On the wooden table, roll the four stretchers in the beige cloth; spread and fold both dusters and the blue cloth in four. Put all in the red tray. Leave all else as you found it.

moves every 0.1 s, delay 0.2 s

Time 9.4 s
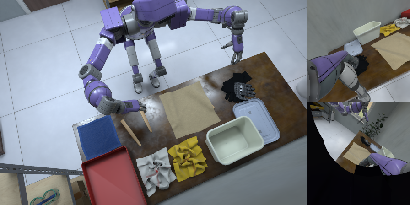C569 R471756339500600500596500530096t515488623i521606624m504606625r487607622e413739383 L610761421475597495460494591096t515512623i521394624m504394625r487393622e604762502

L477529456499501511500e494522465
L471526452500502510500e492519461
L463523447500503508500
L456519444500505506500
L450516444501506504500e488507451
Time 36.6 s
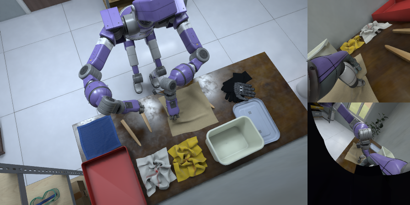C569 R471756339500600500596500530050t515514624i521579625m504579625r488580622e413739383 L524791344500600498467502594050t515486627i522419629m504423628r488448613e568757422

Lm501488498
Lr501500494
Lr500499496
Lt500499501i500501501m500501500
hold
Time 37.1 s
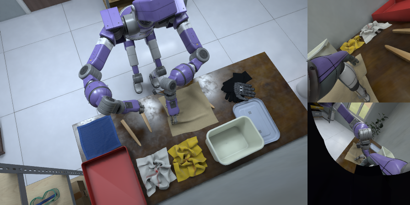C569 R471756339500600500596500530050t515514624i521579625m504579625r488580622e413739383 L524791344501600498467502594096t515512623i524394624m506394625r490461569e568757422

Lt500497501i500504501m500504500
L499501500t500494502i500503501r500500499
L499502500t500497501i500499500m500501500
Lt500498500i500499499
L500501500t500496501m500502500
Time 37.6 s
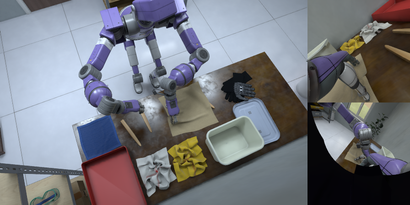C569 R471756339500600500596500530050t515514624i521579625m504579625r488580622e413739383 L524791344501600498467502594093t515507625i523400626m506398625r490460566e567757422

L500501501t500500499i500498499m500501500
L500502501t500497500i501501499m500505500
Li501503499m500505500
L500502500t500496500i501504499
Lt500496500i500503498m500505500
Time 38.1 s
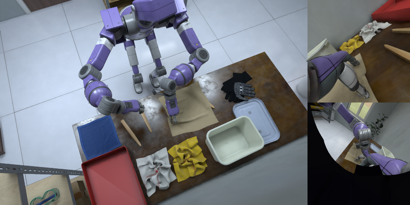C569 R471756339500600500596500530050t515514624i521579625m504579625r488580622e413739383 L524792344501600498467502594086t515504625i523405627m506401625r490460566e568758422

L500502500i500505499m500505500
Lt500497500i500502499m500505500
L500502501t500497500i500503500m500505500
Lt500497500i500504500m500505500
Lt500497500i500505500m500505500
